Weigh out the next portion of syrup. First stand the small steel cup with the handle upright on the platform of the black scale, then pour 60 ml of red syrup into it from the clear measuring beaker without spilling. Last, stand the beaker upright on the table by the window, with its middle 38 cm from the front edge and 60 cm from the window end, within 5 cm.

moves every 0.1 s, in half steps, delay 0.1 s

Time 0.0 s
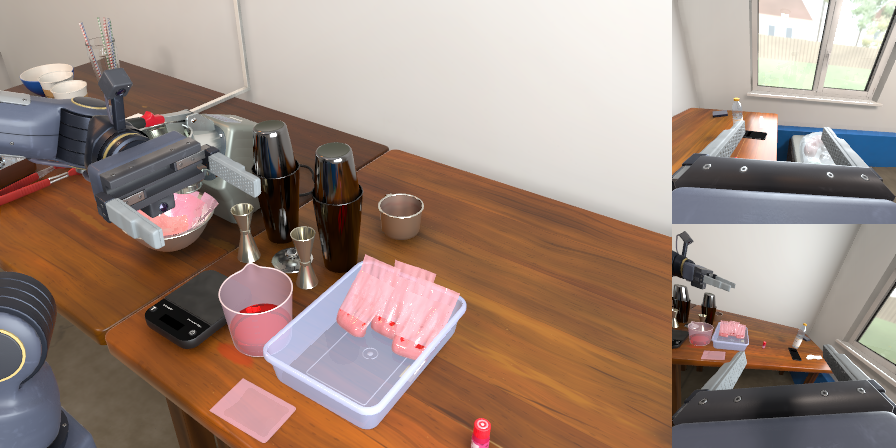C534 R425587289585507553550459424110e312546286 L464583379574507433432499426110e354551389

hold
R500496500 L500496500
R500486500e500486500 L500486500e500486500
R500472502e500470500 L498472502e500470500
R498458502e500458500 L498458502e500460500
R498450500e496458502 L500450500e498458498
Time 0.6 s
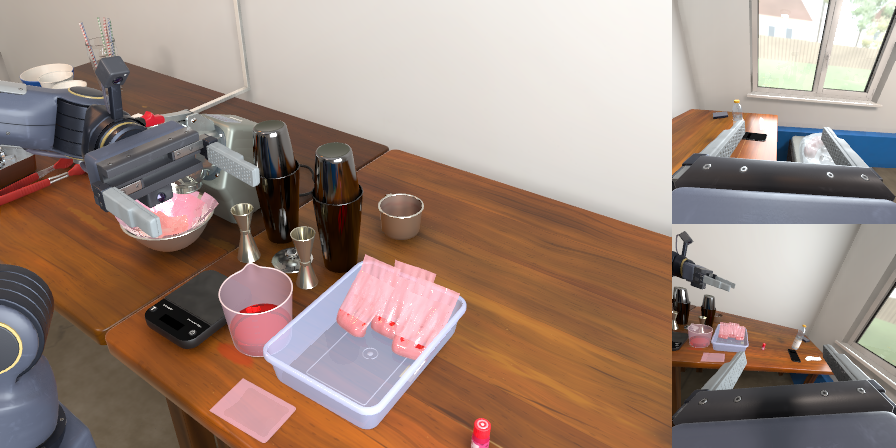C534 R425583289585507553550459424110e312543286 L464579379574507433432499426110e354548389

R500444500e494456503 L500444500e496458498
R500450500e498456500 L500452500e498458498
R500456502e500456500 L498456500e500456500
R500460502e502458500 L500460500e502456500
R500458500e500458500 L500458502e500456500
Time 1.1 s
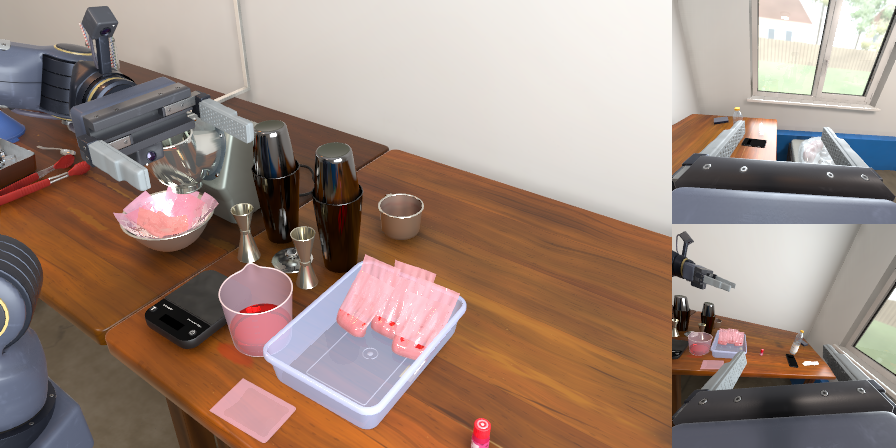C534 R425570289585507553550459424110e311532286 L464566379574507433432499426110e353537389

R498454500e498458500 L500454502e500458500
R498456500e498458500 L498456500e498458500
R500458500e500458500 L498456500e500458500
R500460500e502458500 L500460500e500458502
R500458500e500458500 L500460502e502458502
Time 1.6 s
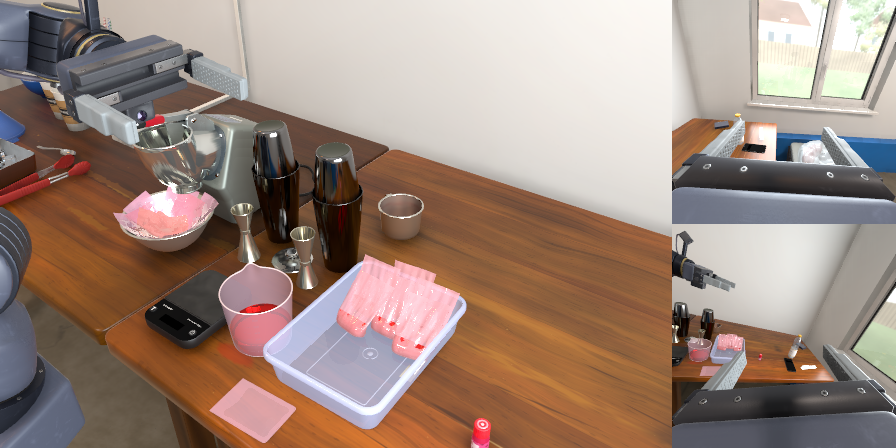C534 R425559289585507553550459424110e311521286 L464554379573507433432499426110e353526388

R498462502e502458500 L500462500e502456502
R500470502e508458497 L500470500e504456503
R500486502e506474497 L500486500e504472503
R500496500
hold
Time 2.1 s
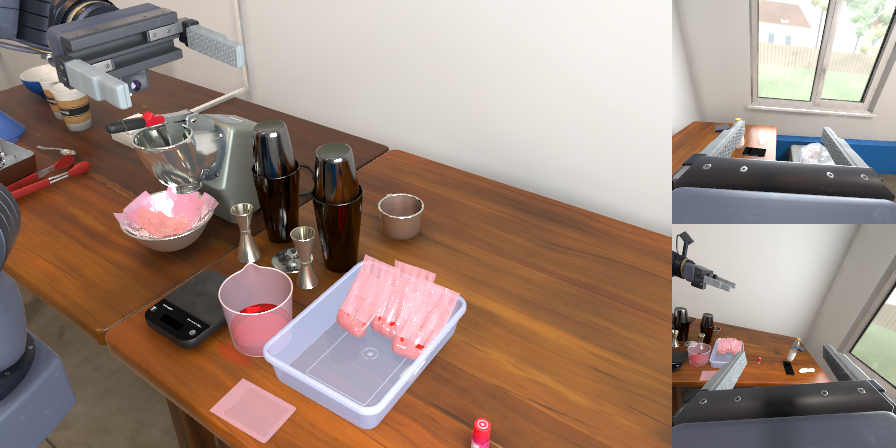C534 R425553289585507553550459424110e312511285 L464548379573507433432499426110e354516389

hold
hold
L505502507502496502500
L514508516502492504500
L528518529505484505500
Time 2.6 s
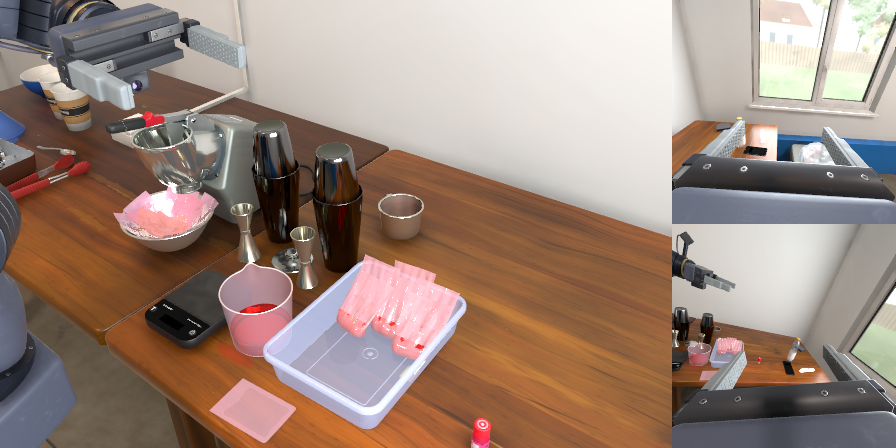C534 R425553289585507553550459424110e312511286 L465548380575508434434499425110e354516389

L541526539507478509500
L550534550510472513500
L556540560510468515500
L556544564510466517500
L554544564508466517500e548482494
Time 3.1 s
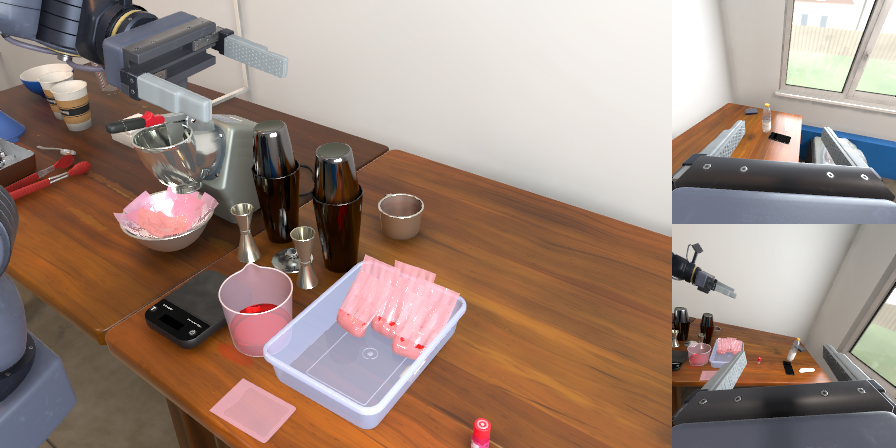C534 R425552289585507553550459424110e312511286 L477557392586521453452499412110e361512388

L554544566508466517500e552482498
L553544568506466519500
L551544568504464520500
L548544567504464518500
L548546565504464518500
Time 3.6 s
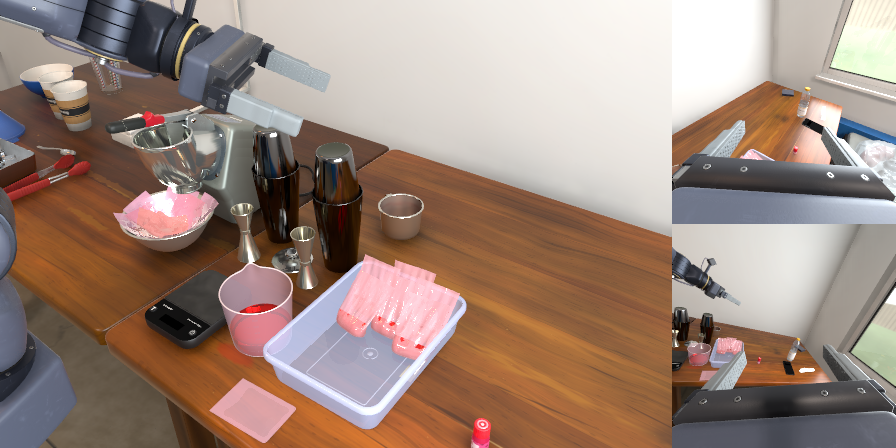C534 R425553289585507553550459424110e312511286 L491569409591538482481499402110e375508389

L546546567502464518500
L544544565500466518500
L542546565498464518500
L542546563498464516500
L540544562498464514500
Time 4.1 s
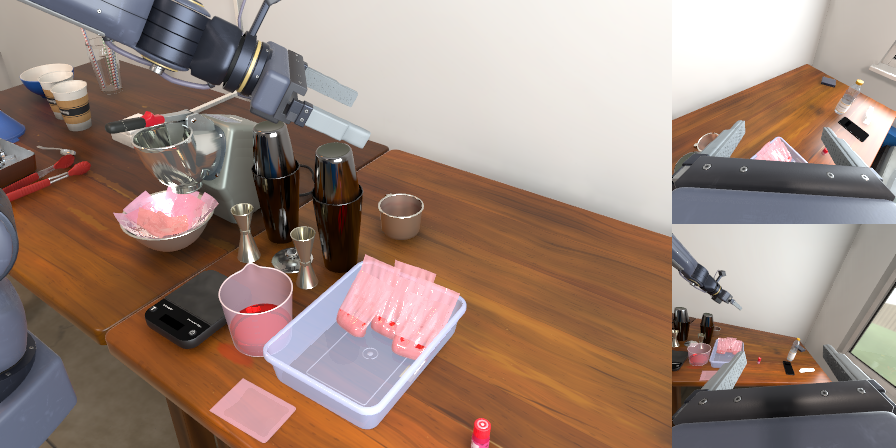C534 R425553289585507553550459424110e312511286 L503581426585552510513499401110e390507396

L538544560498464514500e570508528
L535542558495464513500e570512528
L535544558495462513500
L535542554495462511500
L533542552495464509500
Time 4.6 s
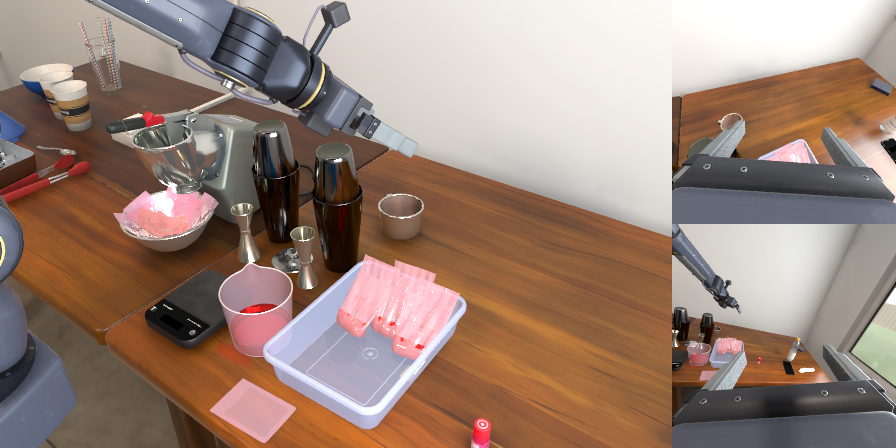C534 R425553289585507553550459424110e312511286 L513593441570563534544500410110e409510406

L531542553495464509500
L530542551495464507500
L528542549495462507500
L526544551495462507500
L526544549495462505500
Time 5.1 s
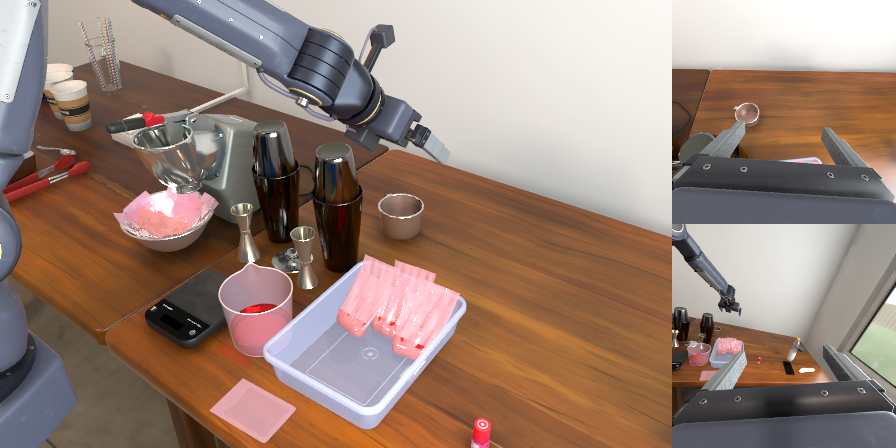C534 R425553289585507553550459424110e312511286 L522605455550570551572500430110e426519416

L522546550494462503500
L520544546496462502500e560556527
L516546546496462502500
L512546547494462503500
L508544545494462501500
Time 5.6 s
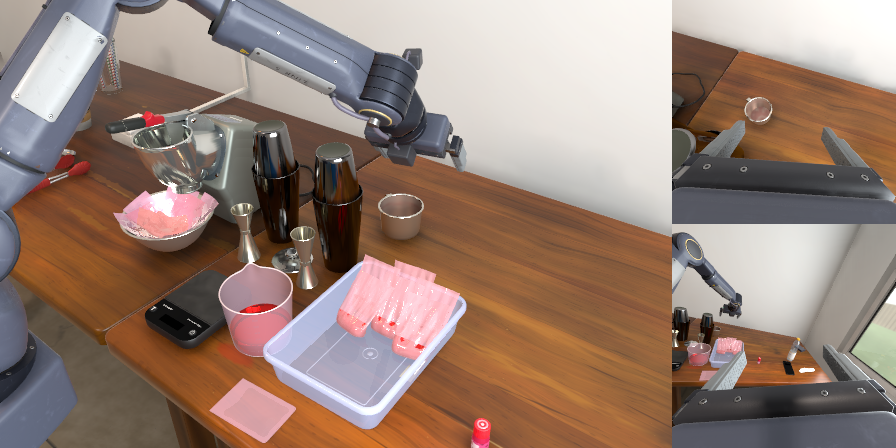C534 R425553289585507553550459424110e312511286 L528618467528574561591500459110e443533424

L504544546496462500500
L497546545496462500500
L491548545496462500500
L485548544494464501500
L481548543494464501500
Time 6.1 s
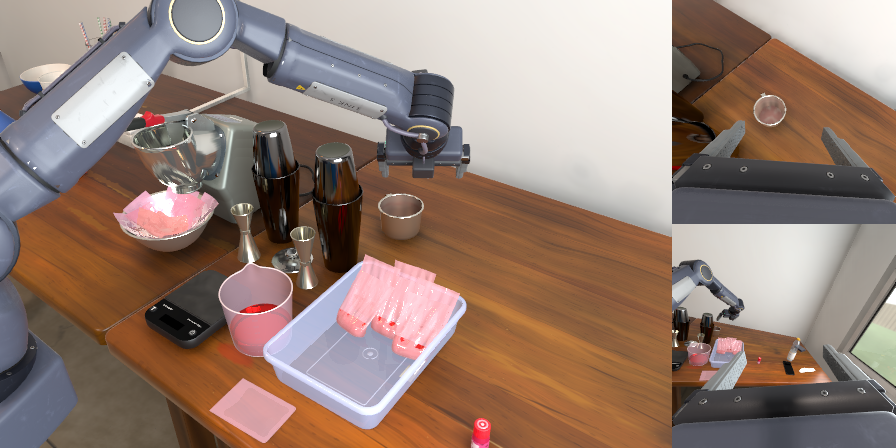C534 R425553289585507553550459424110e312511286 L528631479505577563600500492110e455549427

L480542537496466498500
L482536530496470498500
L485524522498478500500
L488516516498488500500
L493506507500494500500
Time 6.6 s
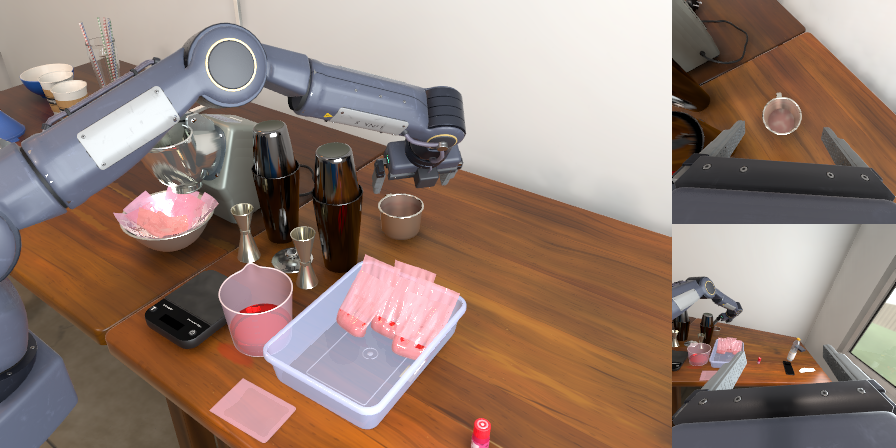C534 R425553289585507553550459424110e312511286 L524641487489580559598500518110e461564430

hold
hold
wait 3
L496496500
hold
L496496500
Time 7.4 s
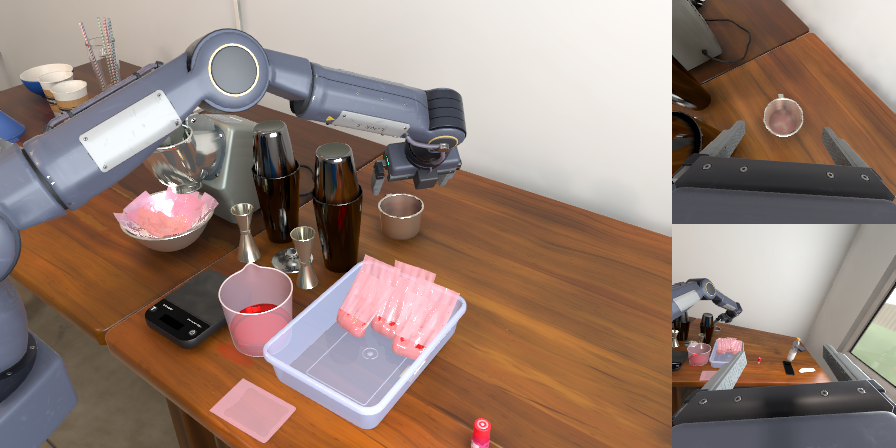C534 R425553289585507553550459424110e312511286 L523641488488580559598500520110e461566430

hold
hold
L496504502
L495514509
L494530517
L495542523
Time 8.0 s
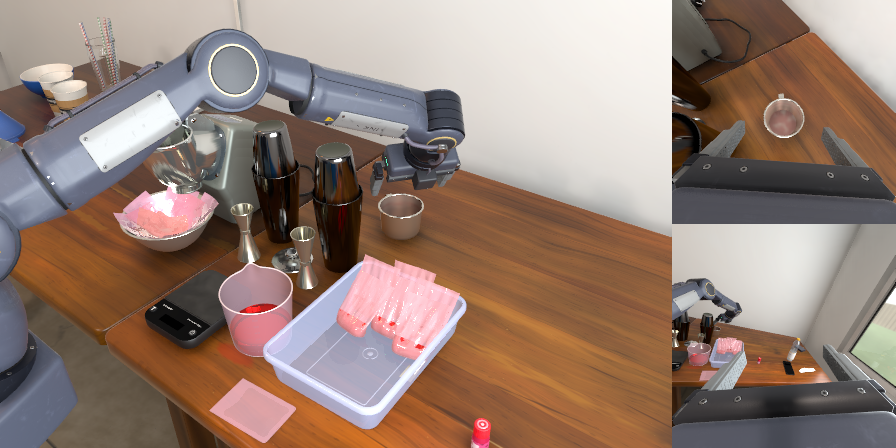C534 R425553289585507553550459424110e312511286 L523642489488580559598500520110e461566431

L493552527
L493552529
L493550527500500498500
L493542523
L494532517
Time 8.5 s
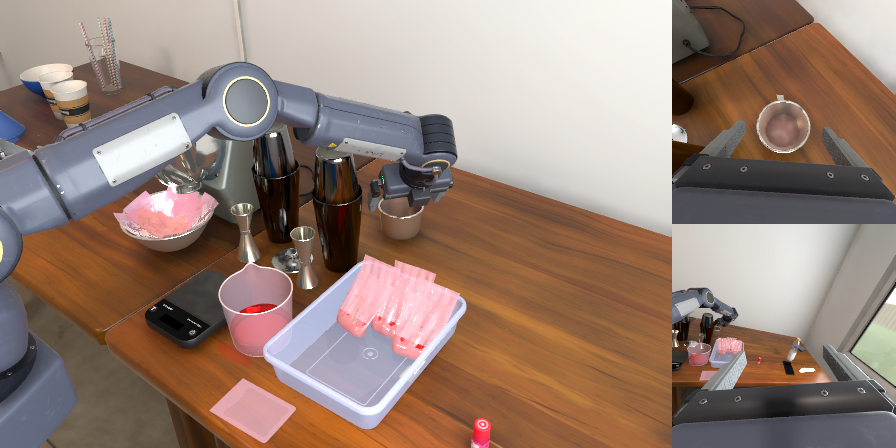C534 R425553289585507553550459424110e312511286 L522655496488580559598500520110e462578434

L495526513
L497518508
L497510506
hold
hold
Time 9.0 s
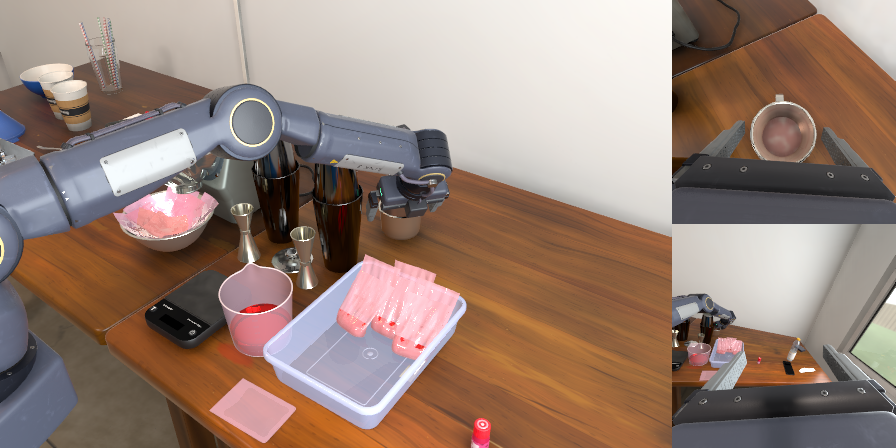C534 R425553289585507553550459424110e312511286 L521662499488580559598500520110e463584434

hold
L498498498500500500460
L498498498500500500460
L498498500500500500460
hold
L496498500500500500461
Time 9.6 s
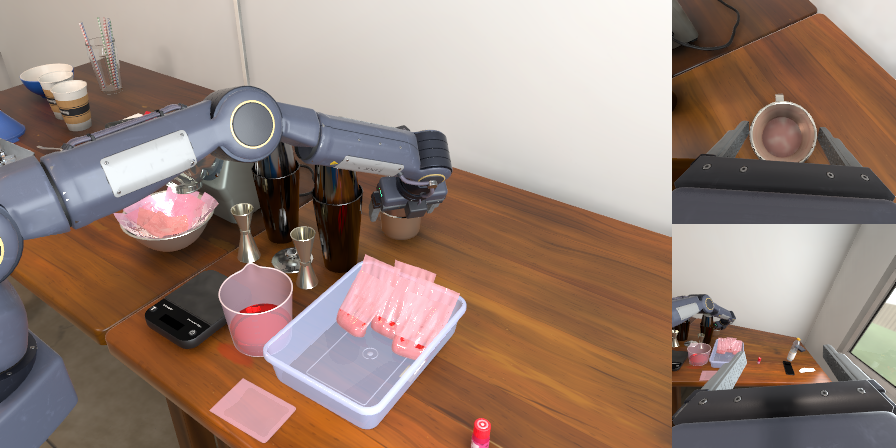C534 R425553289585507553550459424110e312511286 L521662499488580559598500520092e463585434

hold
hold
hold
L498496498
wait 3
L500490496
L503480490
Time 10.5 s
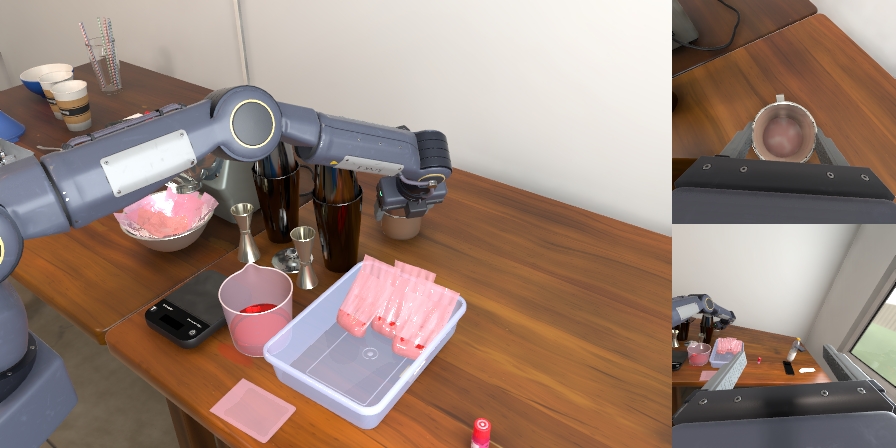C534 R425553289585507553550459424110e312511286 L521662499488580559598500520078e463584434

L505464475500498500500
L508448463
L510432446500496500500
L508426435500496500500
L503428423500496500500
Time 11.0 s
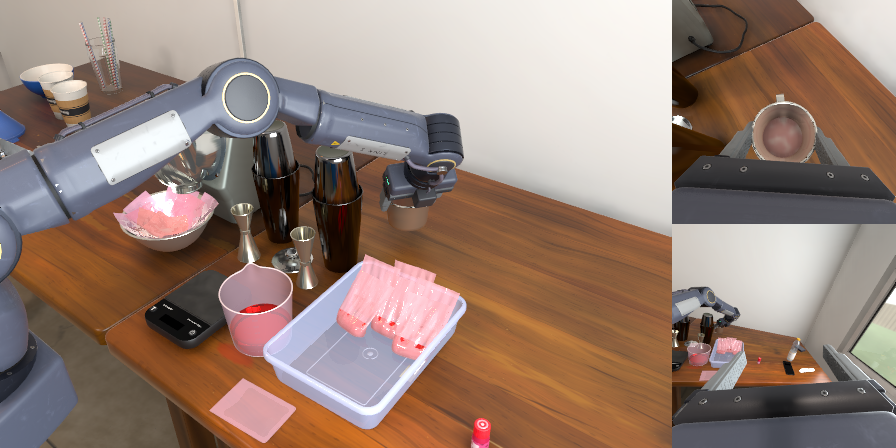C534 R425552289585507553550459424110e312511286 L524650490487580559598500522078e463575432

L498430414500496500500
L487440411500496500500
L480446406500496500500
L470454405500494500500
L462458404498494500500
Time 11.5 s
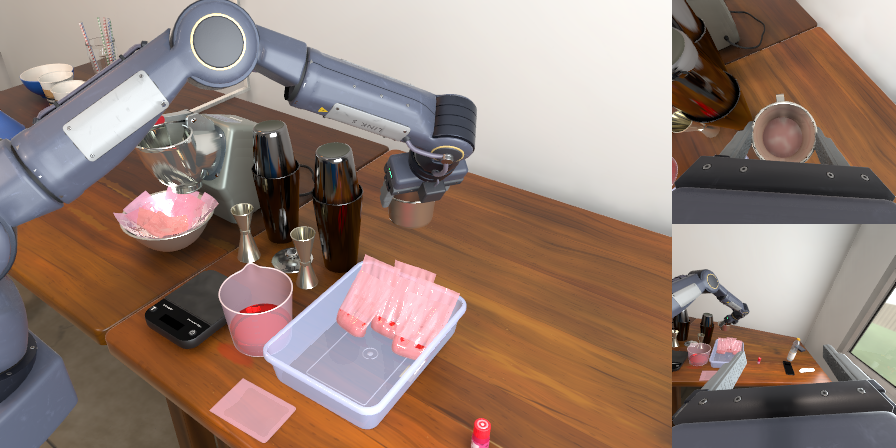C534 R425553289585507553550459424110e312511286 L522635467486580559597499525078e461556424

L447464412498494500500
L434470423500492500500
L418478438500492502500
L405486451498492502500
L396492472498490500500
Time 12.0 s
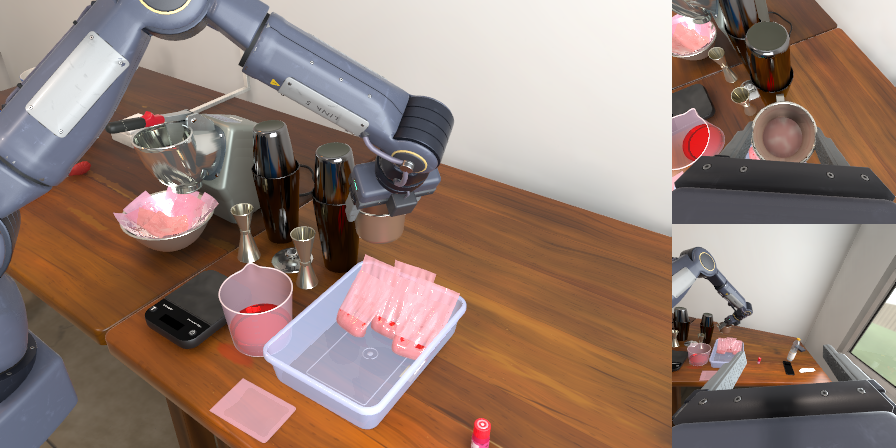C534 R425553289585507553550459424110e312511286 L506627447482580558595500530078e452539418

L390494487500490500500
L389498501500490502500
L388500510500492502500
L385504516500492502500
L385504518500492500500
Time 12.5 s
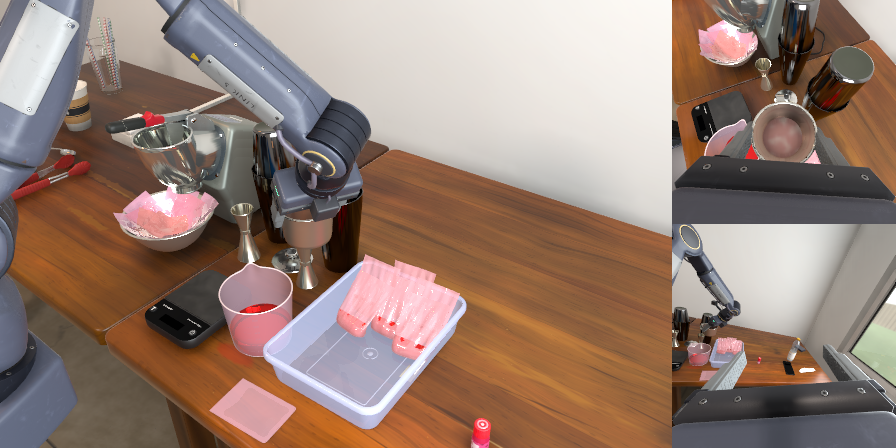C534 R425553289585507553551459424110e312511285 L478627446478579557593500537078e438525417

L389508518500492500500
L391514517500492500500
L397524515500494500500
L402534510500494500500
L418542502498494500500
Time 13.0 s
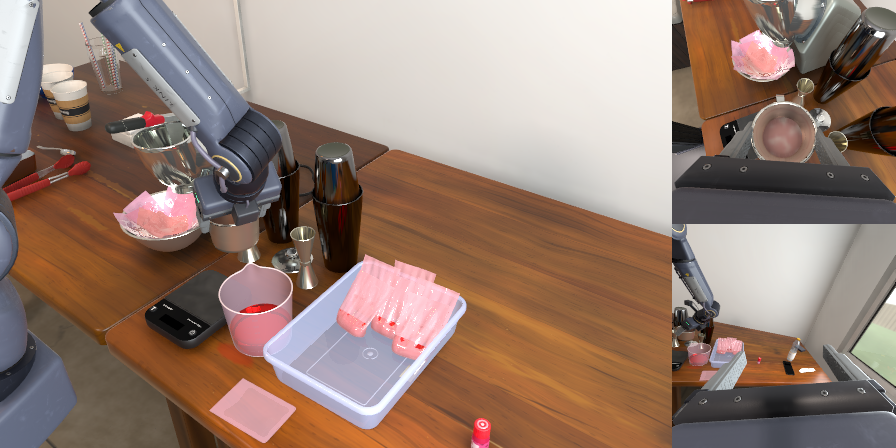C534 R425552289585507553550459424110e312511285 L450632450475579555590499543078e426518415

L434544500498494500500
L455536497
L471524497
L486512498
hold
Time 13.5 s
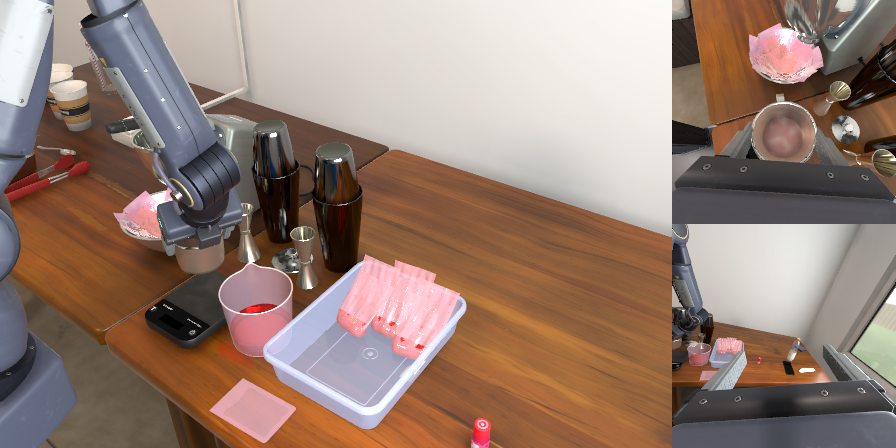C534 R425552289585507553550459424110e312511286 L437641450473580554589500546078e428520417

hold
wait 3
L500500500
hold
hold
hold
